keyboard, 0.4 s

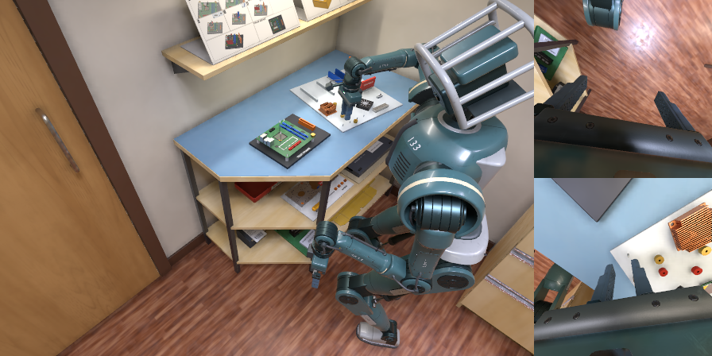R 309 821 1118, 0 100 0, -25 0 97, 28. L 158 1027 541, 0 100 0, -31 0 -95, 110. Base. Camera 1697, -1 73 68, 100 2 0

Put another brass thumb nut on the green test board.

R> d44 f26 w29 q16
